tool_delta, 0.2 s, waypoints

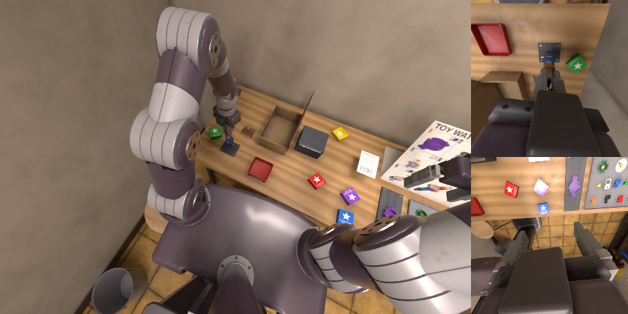R 510 483 138, 0 100 0, 94 0 -35, 94. L -32 659 442, 0 100 0, -79 0 61, 14. Base. Head 20 64. Camera 1634, 0 90 43, 100 0 0

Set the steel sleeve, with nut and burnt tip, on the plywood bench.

R500500500500500500500 L498502469500500498486 B500500500 E499500
